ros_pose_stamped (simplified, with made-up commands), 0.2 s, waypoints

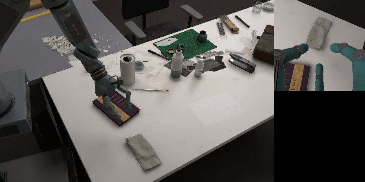R 519 -161 896, 31 -56 -77, -95 -19 -24, 51, tips 0 -34 147, 29 17 147, -29 17 147. Camera 373 -811 1683, 22 66 -71, 95 -31 0
pose: {position: {x: 0.5189, y: -0.1614, z: 0.8957}, orientation: {x: 0.701, y: -0.628, z: 0.320, w: 0.114}}
gripper: {position: 0.0513}
thumb: {thumb_x: 0.0000, thumb_y: -0.0337, thumb_z: 0.1466}
index: {index_x: 0.0292, index_y: 0.0168, index_z: 0.1468}
middle: {middle_x: -0.0290, middle_y: 0.0168, middle_z: 0.1470}

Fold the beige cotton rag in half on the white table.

finished: true
